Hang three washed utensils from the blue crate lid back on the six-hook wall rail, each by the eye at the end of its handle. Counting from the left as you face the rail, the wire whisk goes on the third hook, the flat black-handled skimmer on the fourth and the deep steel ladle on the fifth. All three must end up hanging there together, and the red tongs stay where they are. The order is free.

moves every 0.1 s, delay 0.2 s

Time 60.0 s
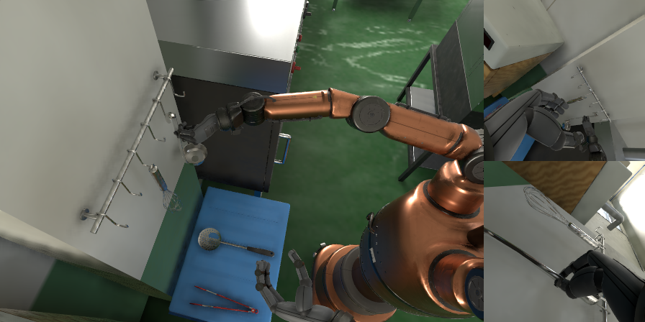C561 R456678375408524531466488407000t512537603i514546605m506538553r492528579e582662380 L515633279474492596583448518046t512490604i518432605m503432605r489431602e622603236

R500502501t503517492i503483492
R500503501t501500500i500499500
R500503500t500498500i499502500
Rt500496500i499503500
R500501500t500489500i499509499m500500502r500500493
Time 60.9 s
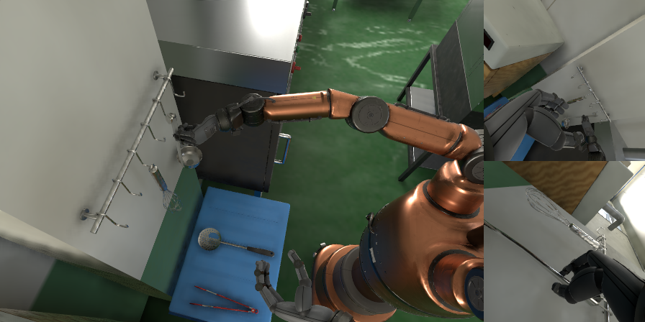C561 R456679375408524531466488407008t512525604i513556605m506537555r492528572e582663380 L515633279474492596583448518046t512490604i518432605m503432605r489431602e622603236

R531494493t501499500i501498500r500503496
R535491492i500498500m499500503r500502497
R533491492i500499500
R527493492
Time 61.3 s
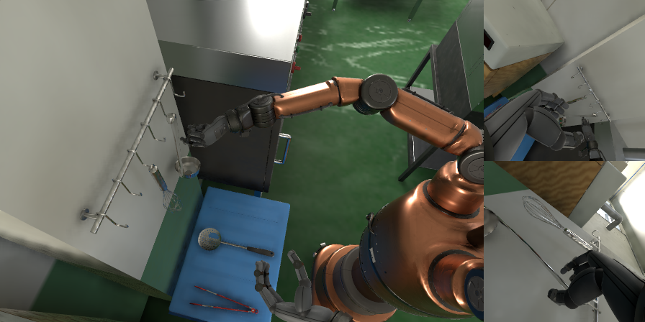C561 R464678373408524531465487407020t512517604i513563605m506536561r492532558e590659395 L515633279474492596583448518046t512490604i518432605m503432605r489431602e622603236

R521495493
R513497496 L500500499
R505498499501500500500
hold
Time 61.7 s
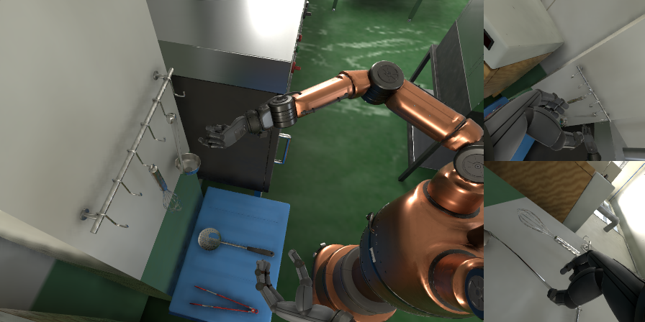C561 R476675370408524531466487407019t513517604i513562605m505536562r492533556e598663408 L515633279474492596583448518046t512490604i518432605m503432605r489431602e622603236

hold
R500500499
hold
Ri500501500
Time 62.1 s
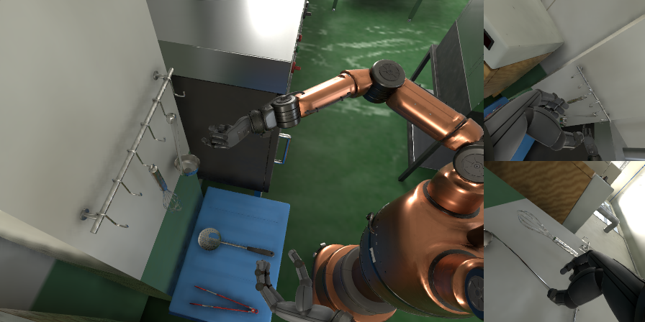C561 R478674370408524531466488407019t513517604i513562605m505536562r492533556e599663409 L515633279474492596583448518046t512490604i518432605m503432605r489431602e623603236

Rt500495501i500506501
Rt500486501i500516501
Rt500478500i500520500
Rt500478498i500520497
Rt500485498
